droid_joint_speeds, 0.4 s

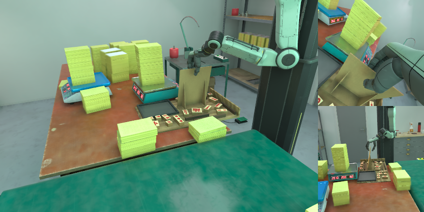R joints 44 -16 127 -39 -81 52, 253 -346 1036, -4 -20 -98, -18 -96 20, 30, tips 19 32 149, 27 80 150, 5 81 150, -16 82 146. Torso joints 839. Base. Camera 1106 619 1439, -47 -76 -44, -84 55 -4

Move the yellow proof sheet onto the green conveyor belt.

[0.01, 0.00, -0.01, 0.00, 0.01, 0.00, 0.83, 0.000, 0.012, 0.000, 0.000, -0.015, 0.000, 0.001, -0.012, 0.000, 0.000, -0.013, 0.000, 0.000, 0.000, 0.000, 0.000]
